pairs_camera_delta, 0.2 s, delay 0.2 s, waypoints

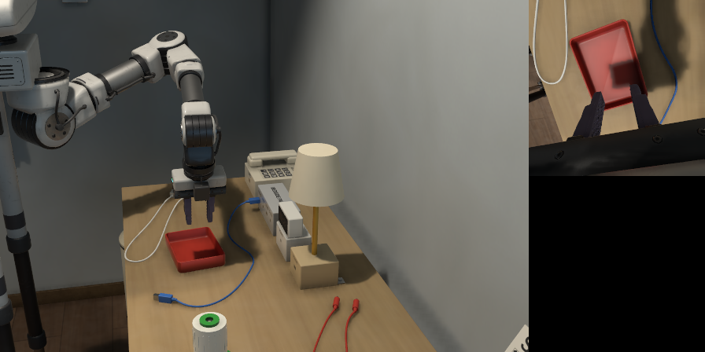R -146 91 1425, -5 82 57, 97 -10 23, 36. Base. Camera 1494, 0 -92 -38

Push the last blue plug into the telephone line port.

position x=-21 y=+25 z=-58 rotation rx=+0.0 ry=-18.0 rz=-7.5 | base forward=+0 left=+0 turn_left=+0.0
